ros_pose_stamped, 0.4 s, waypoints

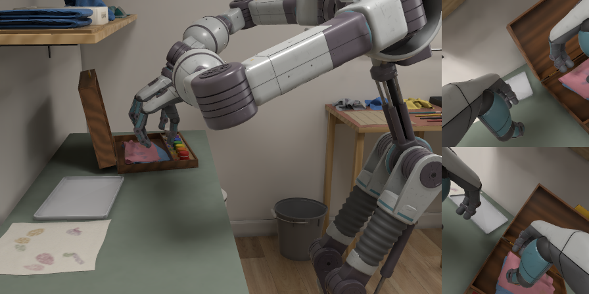R 649 -271 143, 0 1 -100, 99 17 0, 46, tips 21 25 153, 30 91 155, 6 91 155. L 623 -84 144, 0 0 -100, -100 -9 0, 47, tips 22 -24 153, 30 -92 155, 6 -91 154. Base. Camera 591 1367 553, -10 -95 -29, -99 11 0
right_pose: {position: {x: 0.6489, y: -0.2706, z: 0.1435}, orientation: {x: -0.643, y: -0.766, z: -0.002, w: 0.002}}
right_gripper: {position: 0.0459}
right_thumb: {thumb_x: 0.0211, thumb_y: 0.0249, thumb_z: 0.1533}
right_index: {index_x: 0.0299, index_y: 0.0911, index_z: 0.1546}
right_middle: {middle_x: 0.0060, middle_y: 0.0912, middle_z: 0.1548}
left_pose: {position: {x: 0.6227, y: -0.0840, z: 0.1440}, orientation: {x: 0.740, y: -0.673, z: 0.002, w: 0.000}}
left_gripper: {position: 0.0465}
left_thumb: {thumb_x: 0.0217, thumb_y: -0.0244, thumb_z: 0.1529}
left_index: {index_x: 0.0299, index_y: -0.0915, index_z: 0.1549}
left_middle: {middle_x: 0.0056, middle_y: -0.0912, middle_z: 0.1543}
base: {forward: 0.0000, left: 0.0000, turn_left: 0.000}

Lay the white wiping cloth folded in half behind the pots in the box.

right_pose: {position: {x: 0.6611, y: -0.1186, z: 0.1381}, orientation: {x: -0.660, y: -0.751, z: 0.002, w: -0.001}}
right_gripper: {position: 0.0461}
right_thumb: {thumb_x: 0.0212, thumb_y: 0.0246, thumb_z: 0.1533}
right_index: {index_x: 0.0299, index_y: 0.0907, index_z: 0.1546}
right_middle: {middle_x: 0.0061, middle_y: 0.0913, middle_z: 0.1547}
left_pose: {position: {x: 0.6427, y: 0.0697, z: 0.1388}, orientation: {x: 0.724, y: -0.690, z: -0.001, w: 0.001}}
left_gripper: {position: 0.0466}
left_thumb: {thumb_x: 0.0218, thumb_y: -0.0242, thumb_z: 0.1529}
left_index: {index_x: 0.0298, index_y: -0.0916, index_z: 0.1549}
left_middle: {middle_x: 0.0056, middle_y: -0.0910, middle_z: 0.1543}
